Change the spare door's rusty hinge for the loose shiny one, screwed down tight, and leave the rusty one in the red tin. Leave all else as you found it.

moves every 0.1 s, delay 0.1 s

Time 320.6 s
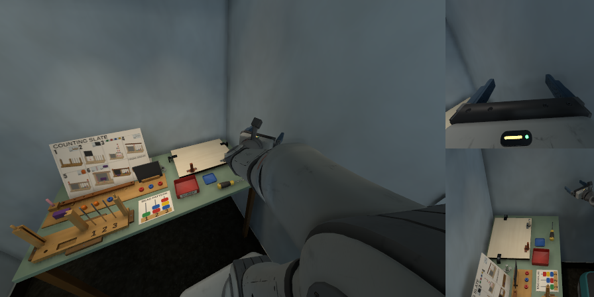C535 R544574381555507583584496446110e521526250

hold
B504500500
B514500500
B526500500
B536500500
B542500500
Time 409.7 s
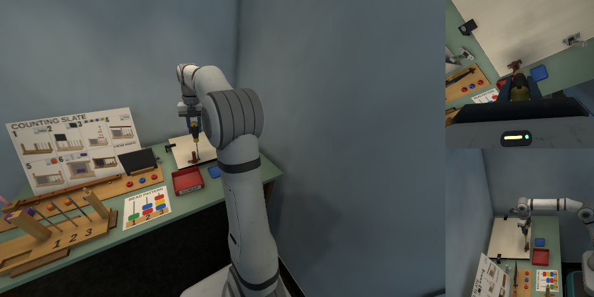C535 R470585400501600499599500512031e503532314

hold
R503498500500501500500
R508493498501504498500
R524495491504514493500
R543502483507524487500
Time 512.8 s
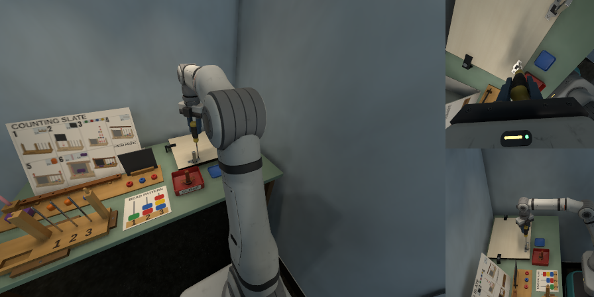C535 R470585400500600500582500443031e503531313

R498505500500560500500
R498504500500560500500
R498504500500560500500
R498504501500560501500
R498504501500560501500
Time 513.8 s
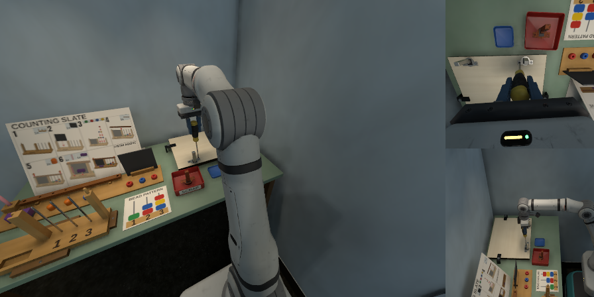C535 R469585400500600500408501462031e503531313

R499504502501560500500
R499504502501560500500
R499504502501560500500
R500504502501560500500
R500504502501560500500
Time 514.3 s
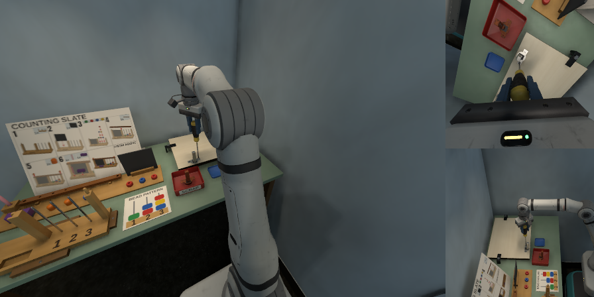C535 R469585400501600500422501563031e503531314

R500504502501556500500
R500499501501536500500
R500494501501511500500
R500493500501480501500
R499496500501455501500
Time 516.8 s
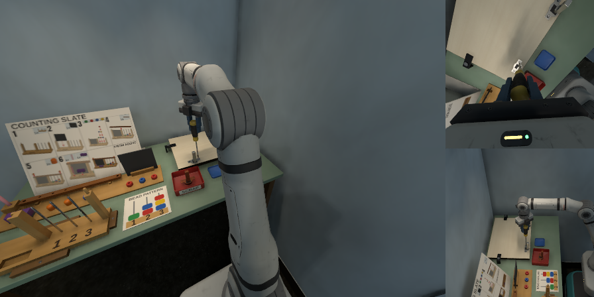C535 R470584400500600499592500462031e503531314

R500505500500465500500
R500508500
R500506500500498501500
hold
R500503500500500500500
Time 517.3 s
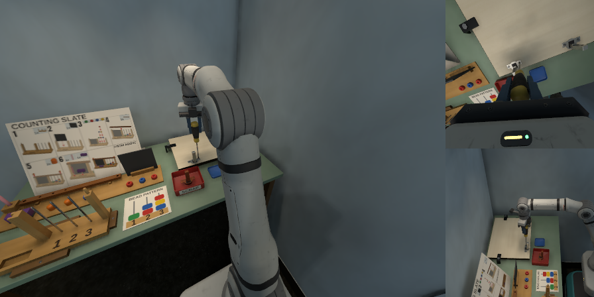C535 R470585400500600499599500514031e503531314

hold
R500503500500504500500
R500504500500524500500
R499504500500546500500
R499504500499557500500
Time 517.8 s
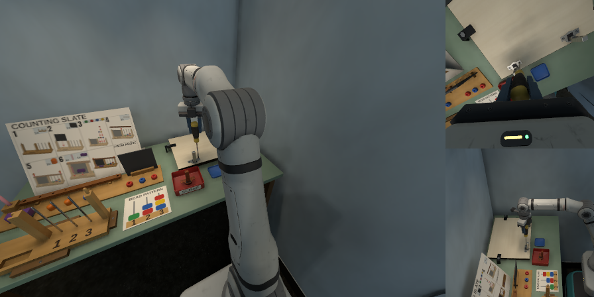C535 R470585400500600500600500492031e503531314

R499504500499559500500
R499504500500560500500
R499504499500560500500
R498504500500560500500
R498504500499560500500
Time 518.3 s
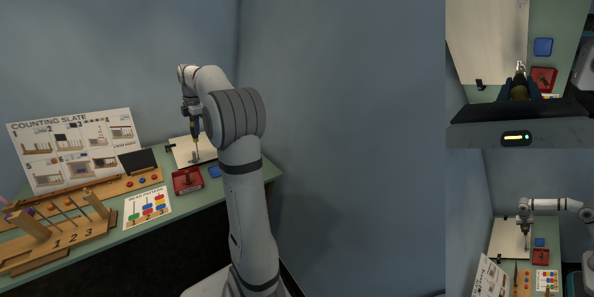C535 R470585400500600500532500405031e503531313

R498504501499560500500
R498504500500560501500
R498504500500560501500
R498504501500560501500
R498504502500560501500
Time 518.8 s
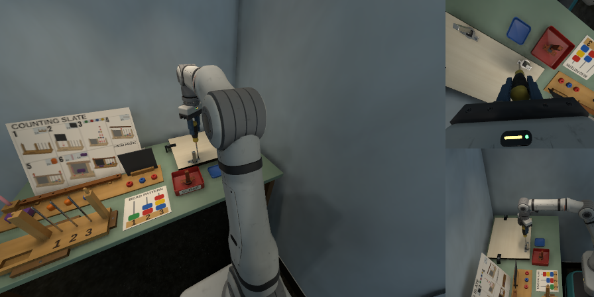C535 R469585400500600500432500427031e503531313

R498504501500560501500
R499504501500560500500
R499504502500560500500
R499504502501560500500
R499504501501560500500
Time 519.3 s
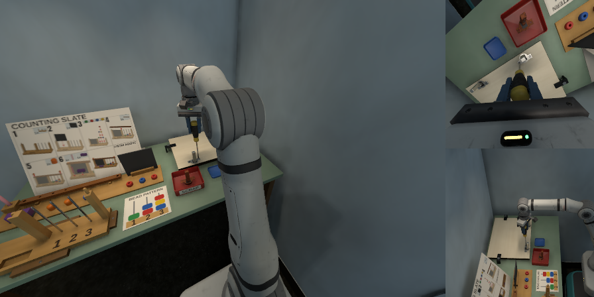C535 R469586400501600500401501514031e503531313

R499504501501560500500
R500504502501560500500
R500504502501560500500
R500503502501556500500
R500499501501536500500
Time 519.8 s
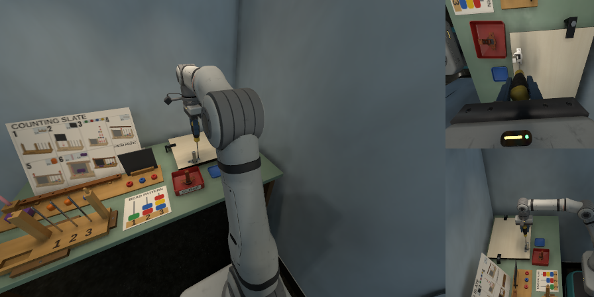C535 R469586400501600500474500596031e503531314

R500495501501510500500
R500494501501479501500
R499496500501456501500
R499498499500444500500
R499499499500441500500
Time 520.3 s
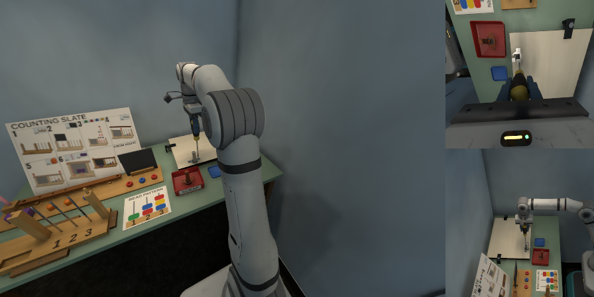C535 R469584400501600501437500577031e503531313

R500500499500441500500
R500500499500442500500
R500499499500442500500
R500499499499441500500
R501500499499441500500
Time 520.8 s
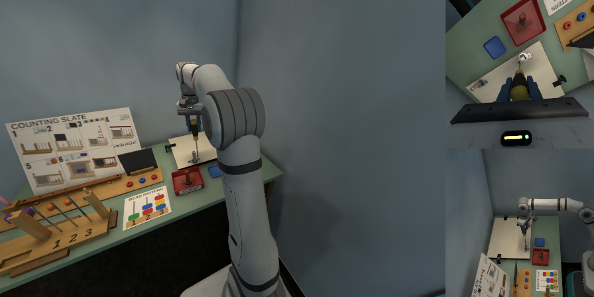C535 R469584400500600501400500492031e503531313

R500500500500441501500
R501500500500441501500
R501499499500441500500
R501500499500442500500
R500500500500442500500
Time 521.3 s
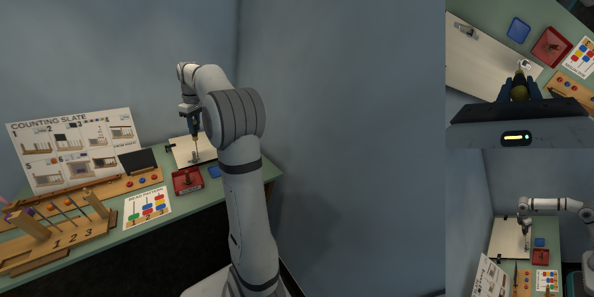C535 R469584400499600500459500409031e503531313

R501500500500441501500
R501499500500441501500
R501499500500441501500
R501499500501441500500
R501500501501441500500
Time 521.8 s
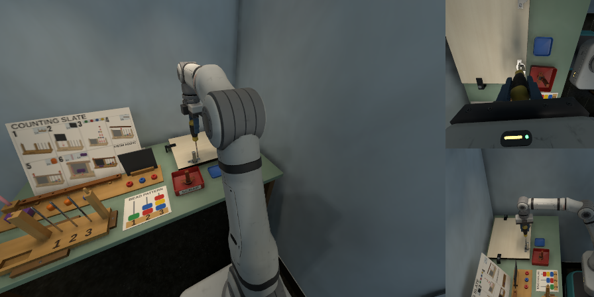C535 R470584400500600499569500427031e503531313

R500500500500441501500
R500501501499441501500
R500501501500445500500
R500504500501465500500
R500508500
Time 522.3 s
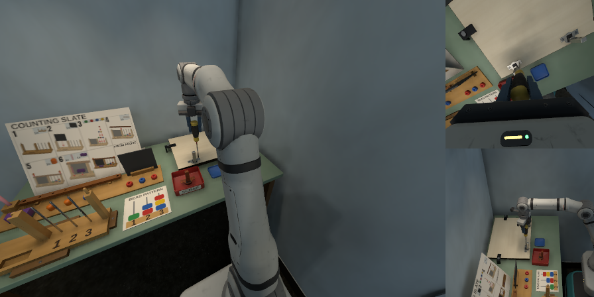C535 R470584400501600499600499510031e503531314

hold
R500504500
R500504500500500500500
hold
hold
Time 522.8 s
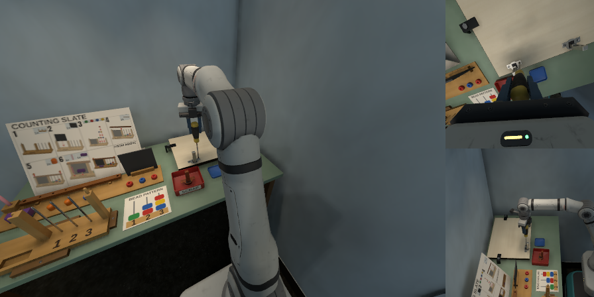C535 R470586400500600500599500514031e503531313

R499504501499524500500
R499504500499548500500
R499504500499559500500
R499504499500560500500
R499504500500560500500
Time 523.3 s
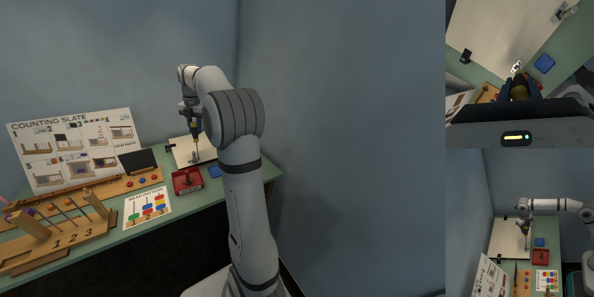C535 R470586400500600500588500452031e503531314

R499504500500560500500
R499504500499560500500
R498504500500560500500
R498504500500560500500
R498504500500560501500
